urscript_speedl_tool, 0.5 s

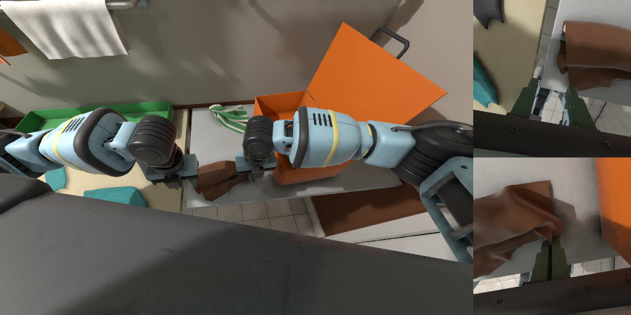R 54 483 234, 1 100 0, 99 -1 13, 3. L -154 440 188, 0 100 0, 99 0 13, 41. Base. Head 9 57. Camera 1308, 0 84 54, 100 0 0

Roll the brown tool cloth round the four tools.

speedl(in_tool([0.000, 0.000, 0.000, 0.00, 0.00, 0.00]), a=5) # right
rq_move(255) # right
speedl(in_tool([-0.006, 0.054, 0.036, 0.00, 0.00, 0.00]), a=5) # left
rq_move(153) # left
set_base([0.000, 0.000, 0.000])
set_head([0.00, 0.00])
